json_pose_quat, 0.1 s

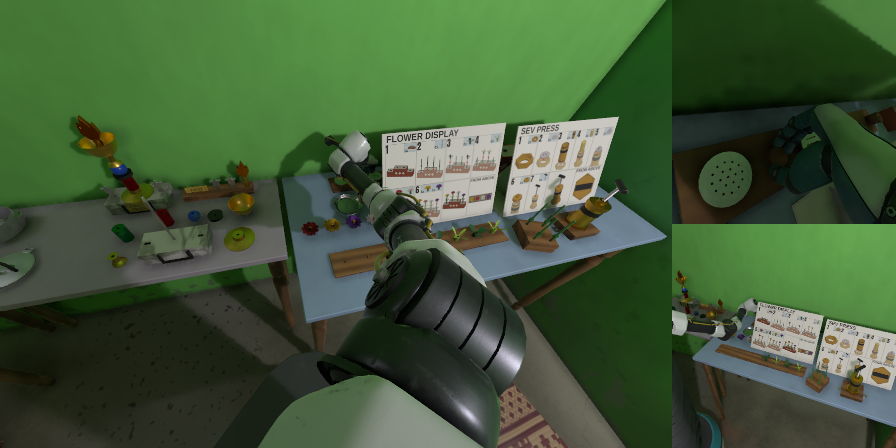R 389 -763 25, 0 0 -100, 6 -100 0, 19, tips 15 29 124, 24 63 126, 6 63 125, -10 43 56, -22 42 51. Base. Head -56 47. Camera 76 -89 622, 32 -55 -77, -83 -56 5
{"arm": {"position": [0.389, -0.763, 0.025], "rotation": [0.002, -1.000, -0.031, 0.000], "gripper": 0.019, "thumb": [0.015, 0.029, 0.124], "index": [0.024, 0.063, 0.126], "middle": [0.006, 0.063, 0.125], "ring": [-0.010, 0.043, 0.056], "little": [-0.022, 0.042, 0.051]}, "base": [0.000, 0.000, 0.000], "head": [-0.979, 0.821]}

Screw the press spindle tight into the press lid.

{"arm": {"position": [0.387, -0.767, 0.025], "rotation": [0.001, -1.000, -0.031, 0.000], "gripper": 0.005, "thumb": [0.017, 0.050, 0.118], "index": [0.022, 0.052, 0.122], "middle": [0.006, 0.055, 0.122], "ring": [-0.010, 0.044, 0.055]}, "base": [0.000, 0.000, 0.001]}
